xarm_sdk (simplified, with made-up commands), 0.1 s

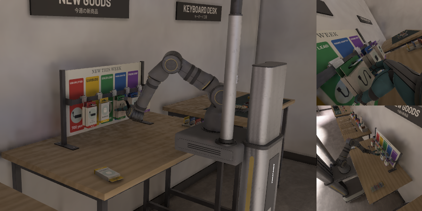R 597 60 154, 98 0 -19, 0 -100 0, 67, tips 12 -1 105, 18 79 105, 3 79 105. Base. Camera -687 1516 622, 57 -79 -22, -81 -59 3
arm.set_servo_cartesian([596.7, 59.8, 153.6, 179.6, -79.3, 0.4])
arm.set_gripper_position(710)
arm.move_thumb(12.2, -0.8, 104.7)
arm.move_index(18.1, 78.9, 105.3)
arm.move_middle(3.2, 79.2, 105.3)
base.move(0.0, 0.0, 0.0)

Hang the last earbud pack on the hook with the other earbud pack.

arm.set_servo_cartesian([588.6, 59.9, 153.2, 179.6, -79.3, 0.4])
arm.set_gripper_position(711)
arm.move_thumb(12.3, -0.8, 104.8)
arm.move_index(18.1, 79.1, 105.2)
arm.move_middle(3.2, 79.5, 105.3)
base.move(0.1, -0.1, 0.0)
